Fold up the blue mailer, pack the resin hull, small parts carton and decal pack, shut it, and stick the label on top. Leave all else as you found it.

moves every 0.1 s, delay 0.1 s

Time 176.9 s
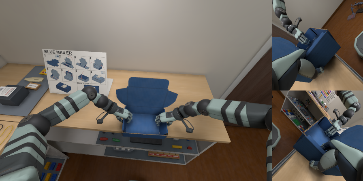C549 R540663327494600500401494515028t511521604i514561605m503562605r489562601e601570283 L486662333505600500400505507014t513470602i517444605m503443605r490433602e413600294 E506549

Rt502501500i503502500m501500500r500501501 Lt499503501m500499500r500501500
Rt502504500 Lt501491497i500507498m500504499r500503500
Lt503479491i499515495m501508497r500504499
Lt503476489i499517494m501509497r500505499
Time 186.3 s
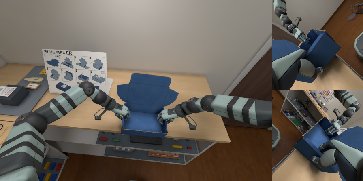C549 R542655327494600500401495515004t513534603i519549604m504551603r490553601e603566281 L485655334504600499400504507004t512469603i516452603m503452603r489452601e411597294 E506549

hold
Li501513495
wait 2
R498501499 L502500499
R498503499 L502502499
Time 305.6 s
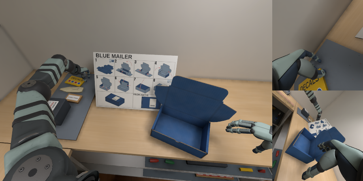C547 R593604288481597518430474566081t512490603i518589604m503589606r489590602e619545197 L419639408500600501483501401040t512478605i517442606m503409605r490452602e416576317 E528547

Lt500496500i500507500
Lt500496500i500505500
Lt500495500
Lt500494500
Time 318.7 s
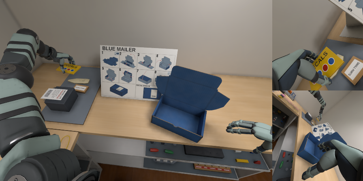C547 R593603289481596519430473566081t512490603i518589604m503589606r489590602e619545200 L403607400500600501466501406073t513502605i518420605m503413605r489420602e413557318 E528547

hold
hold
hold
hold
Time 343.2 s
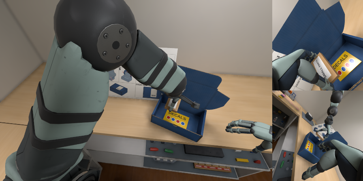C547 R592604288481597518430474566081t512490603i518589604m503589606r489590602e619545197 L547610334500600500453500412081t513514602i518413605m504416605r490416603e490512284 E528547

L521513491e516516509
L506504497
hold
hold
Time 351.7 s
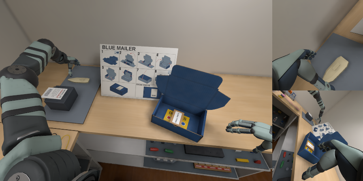C547 R593604288481597518430474566081t512490603i518589604m503589606r489590602e619545196 L406618406500600499492499400081t513518599i518403600m503403601r490402598e414559314 E528547

L499515500t500494503i500506503m500507503r500508504
L498526499500499500500t500491505i500509505m500510504r500510504
L498530498t500490504i500511504m500511502r500511502
L499528498t500491503i500511503m500511501r500510501
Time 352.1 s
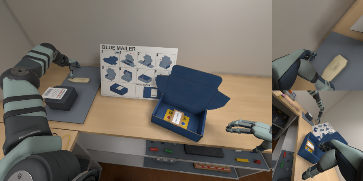C547 R593604288481597518430474566081t512490603i518589604m503589606r489590602e619545197 L406624406500600499492500400081t513514602i518408603m504409604r490409602e414562315 E528547

L499525498t500491501i500508501m500506500r500505500
L500520499501500501500t500502499i500502500m500500501r500503500
L500515499t500499501i500502501m500500501
L501510498t500498500i500501500m500502500
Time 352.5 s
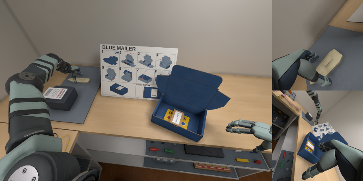C547 R593604288481597518430474566081t512490603i518589604m503589606r489590602e619545197 L406635406500600500493500400073t513504604i518419605m504418605r490418602e414567315 E528547

L500504498t500491501i500504500
Lt500487501i500506500m500503499
Lt500501500i500498500m499500500
Lt500504499i500497499m500499500
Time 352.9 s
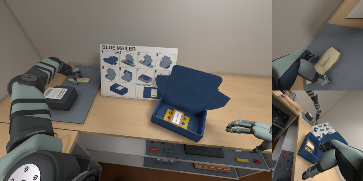C547 R593604288481597518430474566081t512490603i518589604m503589606r489590602e619545197 L406638406500600500493500400065t513498605i518422606m504420605r490419602e414569316 E528547

L501499499i500497499m500499500
Lm500501500
Lt500497500i500503500m500505500r500504500
Lt500494500i500507500m500505500r500505500
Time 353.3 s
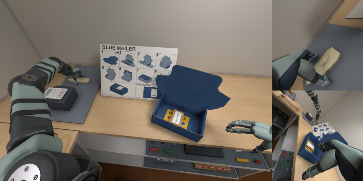C547 R593604288481597518430474566081t512490603i518589604m503589606r489590602e619545197 L406639407500600500493500400070t513502604i518420605m503419605r490419602e414569316 E528547

Lt500494500m500505500
Lt500494500i500506500m500505500r499505500
Lt500494500i500506500m500505500r499505500
Lt500494500i500506500m500505500r500505500
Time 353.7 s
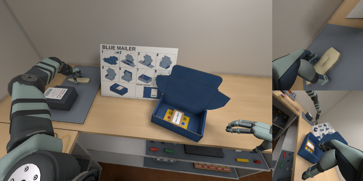C547 R593604288481597518430474566081t512490603i518589604m503589606r489590602e619545197 L406639407500600500493500400057t513496604i518427605m503425605r490424602e414569316 E528547

Lt500495500i500506500m500505500r500505500
Lt500495500i500505500m500505500r500505500
Lt500495500i500505500m500505500r500505500
Lt500501500i500499500m500505500r500505500
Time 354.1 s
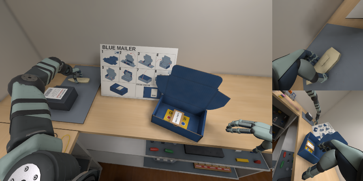C547 R593604288481597518430474566081t512490603i518589604m503589606r489590602e619545197 L406639407500600500493500400045t513490604i518433605m503431605r489431602e414569316 E528547

Li500499500m500505500r500505500
Lt500495500i500502500m500501500r500505500
Lt500488499i500506500
Lt501482498i500509499m500501499r500501500
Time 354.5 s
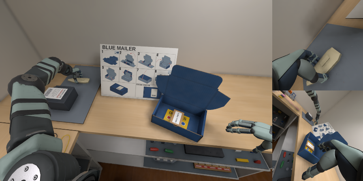C547 R593604288481597518430474566081t512490603i518589604m503589606r489590602e619545197 L406638407500600500493500400045t513491604i518433605m503435605r489436602e414569316 E528547

Li500507499m500502499r500502499
Li500508499m500504499
Li500509499
Lt500484498r500502500
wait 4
L501499498
L502499497
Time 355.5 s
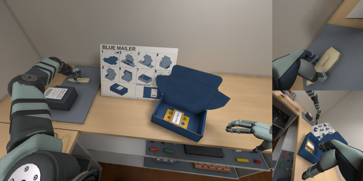C547 R593604288481597518430474566081t512490603i518589604m503589606r489590602e619545197 L406638407500600500493500400041t513488605i518435605m503434605r489435602e414569316 E528547

hold
hold
L500495499
L500490499
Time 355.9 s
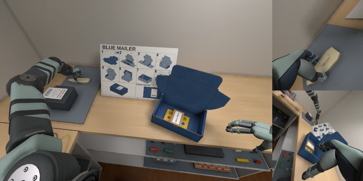C547 R593604288481597518430474566081t512490603i518589604m503589606r489590602e619545197 L406638406500600500493500400041t513488605i518435605m503434605r489435602e414568315 E528547

L501478499
L501469498
L501475498
hold
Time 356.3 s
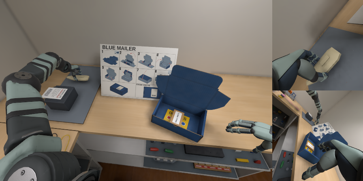C547 R593604288481597518430474566081t512490603i518589604m503589606r489590602e619545196 L406631406500600500493500400041t513488605i518435605m503434605r489435602e413565314 E528547

hold
hold
L501478497500500499500
L503458494
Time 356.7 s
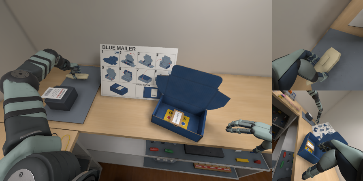C547 R593604288481597518430474566081t512490603i518589604m503589606r489590602e619545197 L406629406499600500493500400041t513488605i518435605m503434605r489435602e413564314 E528547

L507452487500502500500
L511460479500504500500t499485497r501503500e484488484
L517470468500507500500
L523479459499510500500
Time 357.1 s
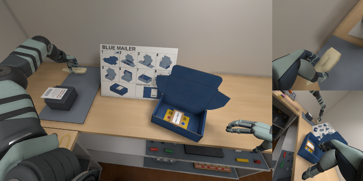C547 R593604288481597518430474566081t512490603i518589604m503589606r489590602e619545197 L408612402500600501490501400041t513488605i518435605m503434605r489435602e408557309 E528547

L527484454499512500500
L530486454500512500500
L534488456500512499500
L537490460499512499500
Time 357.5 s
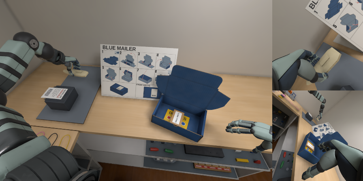C547 R593604288481597518430474566081t512490603i518589604m503589606r489590602e620545197 L419604384500600501475501403041t512489604i518435605m503434605r490435603e397565298 E528547

L541492465499511500500
L545494468499511500500
L548496471499511499500
L551497473499511499500
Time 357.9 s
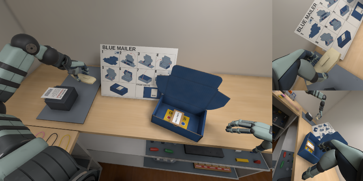C547 R593604288481597518430474566081t512490603i518589604m503589606r489590602e619545197 L435601369499600501459500409041t512489604i518435605m503434605r490435603e394571295 E528547

L552498475499510500500
L552498477499509500500t501484498i499509499r500503499
L553499480500508499500e512478513
L553500483500506499500
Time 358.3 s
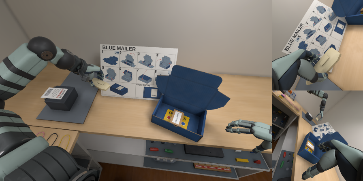C547 R593604288481597518430474566081t512490603i518589604m503589606r489590602e619545197 L457601359499600500446500416041t512488604i518435605m503434605r490435603e396564297 E528547

L554501487499504499500
L555501491
L555502494
L554503496
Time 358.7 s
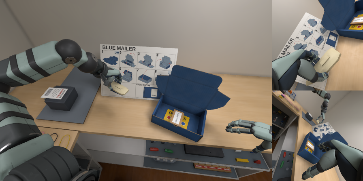C547 R593604288481597518430474566081t512490603i518589604m503589606r489590602e619545197 L480601353499600500441500419041t513488604i517435606m503434605r490435602e406551305 E528547

L554503494500499500500
L554503491501498500500e552478521
L554503488501497499500
L553503485500496499500
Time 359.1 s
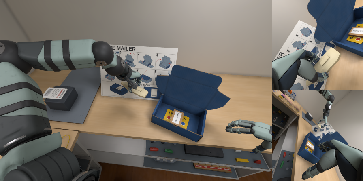C547 R593604288481597518430474566081t512490603i518589604m503589606r489590602e619545197 L503603351499600500442499419041t513488604i517435606m503434605r490435602e425539314 E528547

L551503482500495500500
L551503480501495500500
L551504478501495499500e562493501
L549505478500495499500e560498497
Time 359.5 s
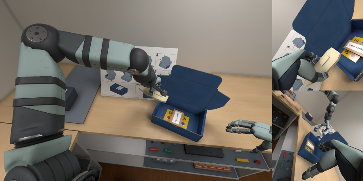C547 R593604288481597518430474566081t512490603i518589604m503589606r489590602e619545197 L526605344499600500447500415041t513488604i517435606m503434605r490435602e450532317 E528547

L546508479500496500500e557502494
L543512481500497500500
L540516482
L534518485
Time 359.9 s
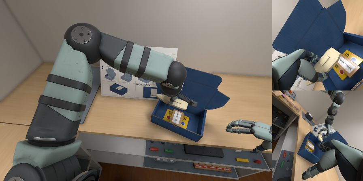C547 R592604288481597518430474566081t512490603i518589604m503589606r489590602e619545197 L546609335500600500453500412041t513488604i517435606m503434605r490435602e474532315 E528547

L520512491
hold
hold
hold
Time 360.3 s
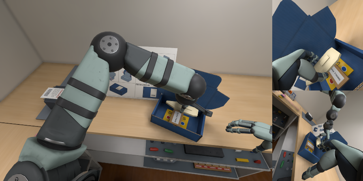C547 R592604288481597518430474566081t512490603i518589604m503589606r489590602e618545197 L556614331500600500453500412041t513488604i517435606m503434605r490435602e485535313 E528547

hold
hold
L498499500
hold
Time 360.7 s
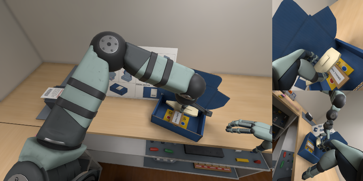C547 R592604288481597518430474566081t512490603i518589604m503589606r489590602e619545197 L556614331500600500453500412041t513488604i517435606m503434605r490435602e485535313 E528547

hold
L498499500
hold
hold
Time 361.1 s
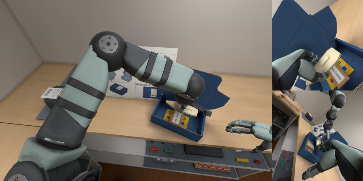C547 R592604288481597518430474566081t512490603i518589604m503589606r489590602e619545197 L556614331500600500453500412041t513488604i517435606m503434605r490435602e485535313 E528547

L498511499
L498523499
L498531499
L499531500
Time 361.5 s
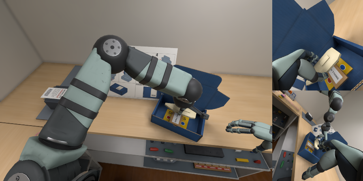C547 R592604288481597518430474566081t512490603i518589604m503589606r489590602e619545197 L556620331500600500453500412041t513488604i517435606m503434605r490435602e486538314 E528547

L499527499
L498522499
L498516499e504514504
L498510500
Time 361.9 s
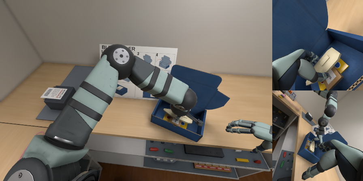C547 R592604288481597518430474566081t512490603i518589604m503589606r489590602e618545197 L555632331500600500453500412041t513488604i517435606m503434605r490435602e489544316 E528547

L498504500
hold
L499499499
hold
Lt500488499i500507499m501503500r500501500
Lt500496500i500502500m500501500
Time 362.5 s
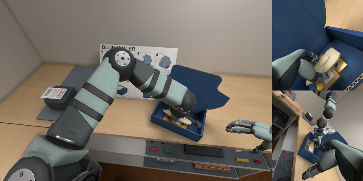C547 R592604288481597518430474566081t512490603i518589604m503589606r489590602e619545197 L555633331500600500453500412041t513488604i517435606m503434605r490435602e489546317 E528547

Lt500501500i500499500m500499500r500499500
hold
Li500499500m500499500r500499500
Lt500501500i500499500m500499500r500499500
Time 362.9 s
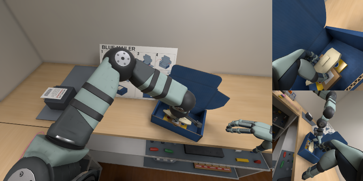C547 R592604288481597518430474566081t512490603i518589604m503589606r489590602e619545197 L555633331500600500453500412045t513490605i517433606m503433605r489434602e489546316 E528547

Lt500503500i500497500m500497500r500497500
Lt500506500i500493500m500493500r500492500
Lt500508500i500491500m500491500r500490500
Lt500505500
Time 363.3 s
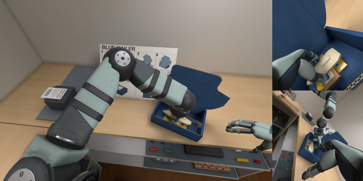C547 R592604288481597518430474566081t512490603i518589604m503589606r489590602e619545197 L556633331500600500453500412050t513493605i518430606m503430605r489431602e489546317 E528547

hold
hold
hold
hold
L498486500
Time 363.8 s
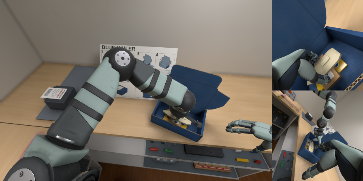C547 R592604288481597518430474566081t512490603i518589604m503589606r489590602e619545197 L556633331500600500453500412062t513498605i518423606m503423605r489423602e489546317 E528547

L498471500
L498464500
L498464499
L499464500
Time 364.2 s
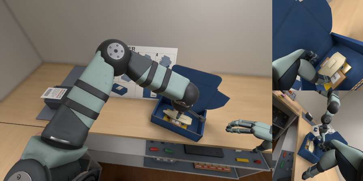C547 R592604288481597518430474566081t512490603i518589604m503589606r489590602e619545197 L555622331500600500453500412062t513498605i518423606m503423605r489423602e487540315 E528547

L499467500
L498479500e496493498
L498492500
hold
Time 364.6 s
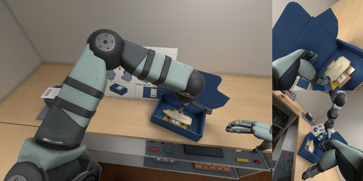C547 R592604288481597518430474566081t512490603i518589604m503589606r489590602e619545197 L555611331500600500453500412062t513498605i518423606m503423605r489423602e484534313 E528547

hold
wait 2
L498500499
hold
hold
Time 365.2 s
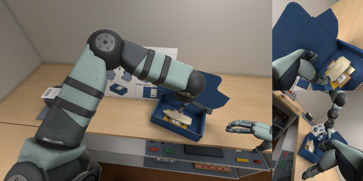C547 R592604288481597518430474566081t512490603i518589604m503589606r489590602e619545197 L555612331500600500453500412062t513498605i518423606m503423605r489423602e483534313 E528547

hold
Rt500499499i500502499
Rt501494498i500507497m500504498r500502499
Rt498487493i500511494m500511493r500508496
Rt499483489i500517489m500516489r500515491
Rt499485488i500515489m500516488r500516489
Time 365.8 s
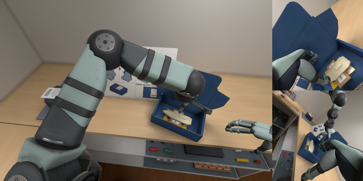C547 R592604288481597518430474566081t512484601i517593602m503593603r489592601e619545197 L555612331500600500453500412062t513498605i518423606m503423605r489423602e483534313 E528547

Ri500512490m500512491
Ri500507493r500508494
Rt501498498r500505496
hold
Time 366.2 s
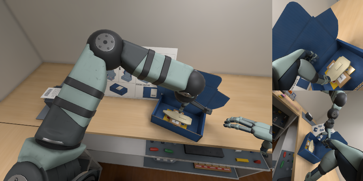C547 R592604288481597518430474566081t511470590i517609592m503610591r489608590e619545197 L555612331500600500453500412062t513498605i518423606m503423605r489423602e483534313 E528547

R501499502498503504500 L489499500499505501500t500504500i500496500m500496500r500496500
R506498507494508511500 L471498502498514503500t500508500i500492500m500492500r500492500
R509497511491511517500 L458497505496521504500t500510499i500490499m500490500r500492500
R509497512490512519500 L454497506495524504500t500511498i500490498m500489499r500489499
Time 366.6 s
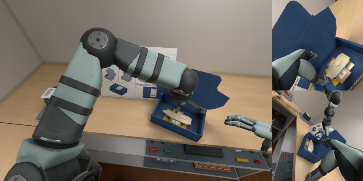C547 R593604290475596515436471571081t512469589i517610590m503611591r489611588e619546198 L549611332497600499445498417070t513502605i518419606m503420605r489419602e476533316 E528547

R510498512490512519500 L455497505495524504500t500511496i500491496m500489497r500489497
R511498511490513519500 L456497504496524505500t500512495i500488494m500489495r500488495
R512498511490513519500 L456497504496524505500t502511494i500488493m500489494r500489494e450511503
R511498510490512519500 L456497504496524504500t499510493i500487492m500489493r500490493
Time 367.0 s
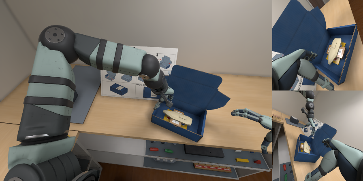C547 R598603294451587508458468585081t512469589i517610590m503611591r489611588e621550202 L531610334489599495420488441081t513516601i518409603m503406603r489406600e453534319 E528547

R510498511491512518500 L461502504496521504500t500510492i500487491m500490492r500490493
R509499511490513519500 L469508504497516504500t497509492i500488490m500490492r500492494
R509500512490513519500 L480516502498510503500t500506494i500490491r500493494
R507501514490513519500 L490523500499505501500i500493493
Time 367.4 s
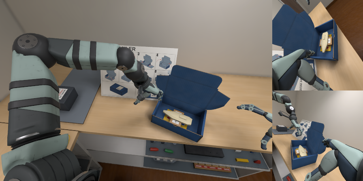C547 R602602299430571508483473595081t512469589i517610590m503611591r489611588e623556205 L515612336482598494407481467081t512528593i517395596m503393594r489394591e437539319 E528547

R504501516490512519500 L497521499i500498497
R501502518490513519500 L499511500
R500503520490513519500 Lt500501499
R498503521491513519500 L499499499
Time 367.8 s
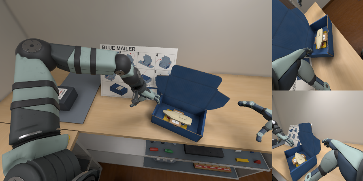C547 R604602306415551513507487599081t512469589i517610590m503611591r489611588e624563209 L512619336480598494406479472081t513531589i517390590m503389591r489389588e435542320 E528547

R498503516493510515500
R499501507
R499499501
R498499499500500500500
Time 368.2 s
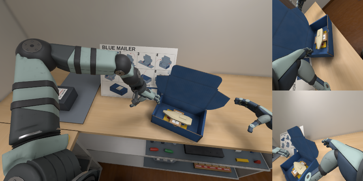C547 R604603313408534520522500598081t512469589i517610590m503611591r489611588e624567212 L512619336480598494406479472081t513531589i517390590m503389591r489389587e435542320 E528547

R498499499
hold
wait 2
L500500500
hold
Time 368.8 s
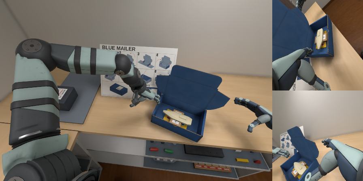C547 R604603313408534520522500598081t512469589i517610590m503611591r489611588e624567212 L512619336480598494406479472081t513531589i517390590m503389591r489389587e435542320 E528547

hold
R498499500
L499499499
L499500499
